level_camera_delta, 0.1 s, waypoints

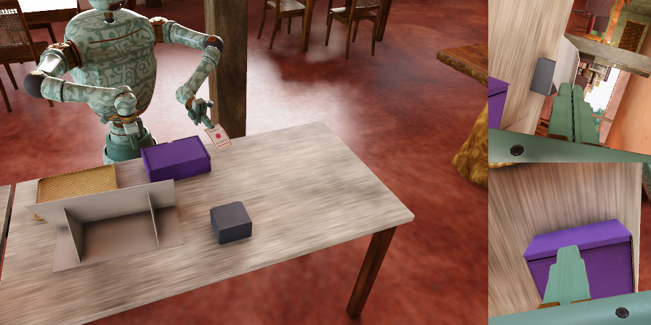R -417 860 1147, 1 100 0, -40 1 92, 0. L -127 838 1253, 57 27 -78, 17 -96 -21, 0. Base. Camera 1020, 1 63 77, 100 -1 0

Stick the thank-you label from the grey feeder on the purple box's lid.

R497496494500500500500 L412503493500505500501
